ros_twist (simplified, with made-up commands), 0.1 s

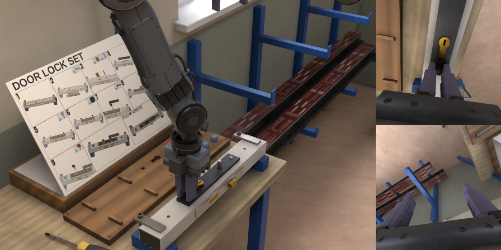R 546 -24 1226, 0 0 -100, 0 100 0, 94. L 124 412 978, 0 1 -100, -93 -36 0, 15. Base. Camera -653 919 1719, 71 -47 -52, -55 -83 0

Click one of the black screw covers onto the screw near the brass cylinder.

right_twist: {linear: {x: 0.000, y: 0.000, z: 0.000}, angular: {x: 0.00, y: 0.00, z: 0.00}}
right_gripper: {position: 0.094}
left_twist: {linear: {x: 0.000, y: 0.000, z: 0.000}, angular: {x: 0.00, y: 0.00, z: 0.00}}
left_gripper: {position: 0.029}
cmd_vel: {linear: {x: 0.000, y: 0.000}, angular: {z: 0.00}}
